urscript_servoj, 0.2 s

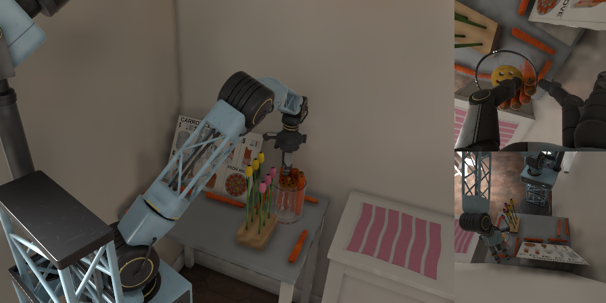R joints 16 42 29 81 -19 59 -24, 840 47 940, 4 6 -100, 77 64 7, 32, tips 0 -29 175, 30 125 157, 0 26 178, -30 124 157. Torso joints 415. Base. Camera -316 -678 1806, 64 57 -51, 68 -74 2
servoj([0.2754, 0.7417, 0.5086, 1.4153, -0.3326, 1.0288, -0.4195])
rq_move(201)
set_thumb([0.000, -0.029, 0.175])
set_index([0.030, 0.125, 0.157])
set_middle([0.000, 0.026, 0.178])
set_ring([-0.030, 0.124, 0.157])
set_torso([0.415])
set_base([0.000, 0.000, 0.0000])

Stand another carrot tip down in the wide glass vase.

servoj([0.2639, 0.6950, 0.5075, 1.4173, -0.3082, 1.0642, -0.3741])
rq_move(202)
set_index([0.030, 0.124, 0.157])
set_ring([-0.030, 0.125, 0.157])
